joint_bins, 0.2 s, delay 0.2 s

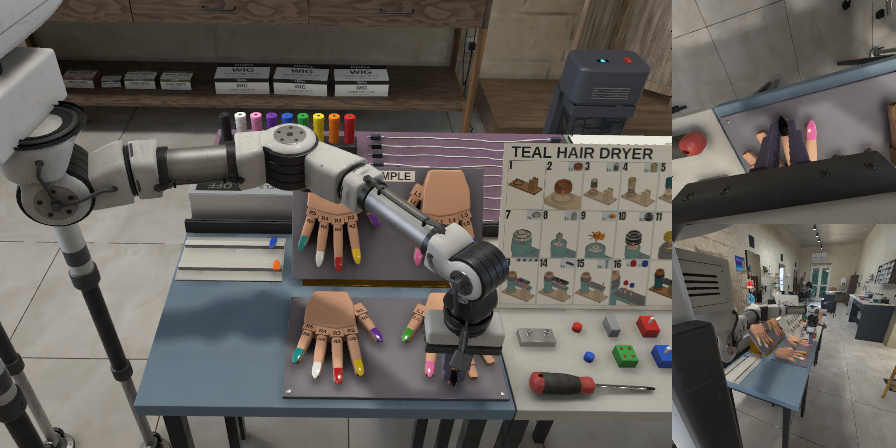R joints -23 91 93 67 -92 -87 44, 871 -111 893, 0 0 -100, -100 -5 0, 13. Torso joints 652. Base. Camera 723 -693 1665, -6 77 -64, 100 9 2

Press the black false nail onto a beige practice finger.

128 128 128 128 128 128 128 64 128 128 128 128
